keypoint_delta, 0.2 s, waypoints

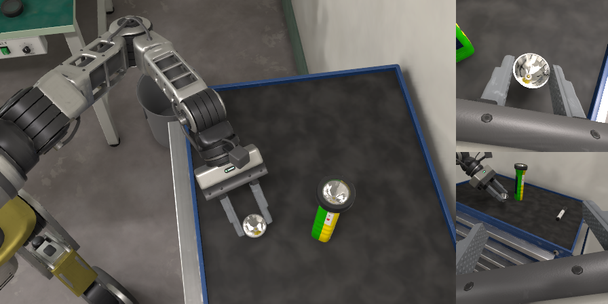R -273 747 45, 83 9 54, 53 -36 -76, 110. L 24 917 369, 38 62 -68, -91 14 -38, 41. Camera 1941, -2 88 48, 100 2 0

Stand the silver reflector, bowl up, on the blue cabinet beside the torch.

L495510498523487498507498508
